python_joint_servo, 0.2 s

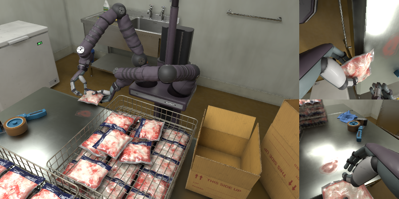R joints 45 0 15 121 44 18 -26, 483 -385 83, 27 54 -80, 81 -57 -11, 9, tips 15 30 139, 21 54 140, 4 54 140, -13 55 136, -27 58 121. L joints -13 70 53 107 59 -44 75, 416 -349 25, 50 -86 -9, 4 -8 100, 23, tips 15 -18 141, 21 -58 142, 4 -55 142, -13 -53 137, -28 -55 121. Torso joints 476. Camera 1323 421 846, -75 -31 -58, -41 91 5
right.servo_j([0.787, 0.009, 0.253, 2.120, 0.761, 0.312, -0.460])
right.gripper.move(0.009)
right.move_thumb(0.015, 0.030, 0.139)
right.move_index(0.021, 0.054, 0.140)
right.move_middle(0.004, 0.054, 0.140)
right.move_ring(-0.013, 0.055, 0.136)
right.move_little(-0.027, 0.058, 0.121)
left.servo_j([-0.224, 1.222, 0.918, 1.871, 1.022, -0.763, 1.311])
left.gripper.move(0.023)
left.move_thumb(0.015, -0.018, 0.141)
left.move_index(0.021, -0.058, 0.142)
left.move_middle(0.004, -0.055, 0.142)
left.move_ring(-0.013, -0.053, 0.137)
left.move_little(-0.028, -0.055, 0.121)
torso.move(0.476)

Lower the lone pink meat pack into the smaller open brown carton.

right.servo_j([0.804, 0.009, 0.220, 1.992, 0.614, 0.437, -0.329])
right.gripper.move(0.018)
right.move_thumb(0.015, 0.024, 0.139)
right.move_index(0.021, 0.059, 0.140)
right.move_middle(0.004, 0.060, 0.140)
right.move_ring(-0.013, 0.060, 0.136)
right.move_little(-0.027, 0.063, 0.121)
left.servo_j([-0.231, 1.140, 0.938, 1.860, 1.211, -0.768, 1.191])
left.gripper.move(0.005)
left.move_thumb(0.016, -0.037, 0.137)
left.move_index(0.020, -0.049, 0.138)
left.move_middle(0.004, -0.049, 0.139)
left.move_ring(-0.013, -0.050, 0.136)
left.move_little(-0.028, -0.052, 0.121)
